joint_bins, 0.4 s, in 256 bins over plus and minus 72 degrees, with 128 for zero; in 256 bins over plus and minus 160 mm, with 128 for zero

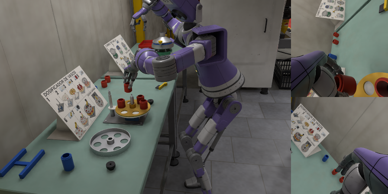R joints 148 91 -70 130 -80 102 -139, 328 -330 423, 0 -1 -100, 100 -1 0, 46, tips 15 16 124, 23 77 126, 7 77 125, -10 41 66. L joints 111 45 -94 128 53 -53 11, 453 23 181, 40 10 -91, -24 97 0, 38, tips 15 -19 124, 24 -72 125, 6 -72 125, -10 -42 56. Torso joints 440. Base. Camera 476 1312 713, -8 -90 -43, -99 13 -8

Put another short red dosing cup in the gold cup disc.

128 128 128 128 128 128 128 123 128 128 128 128 128 128 128 128 128 128 128 128 126 128 128 128 126 129 128 61 128 128 128 128 128 128 128 128 128 128 128 128 128 128 128 128
